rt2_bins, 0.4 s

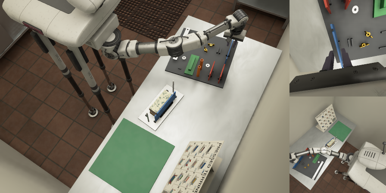R 793 409 126, 0 0 -100, -99 -15 0, 24. Base. Camera 964 -615 1416, -30 33 -89, 85 53 -9

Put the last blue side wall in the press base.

0 129 128 110 128 128 128 200 128 128 128
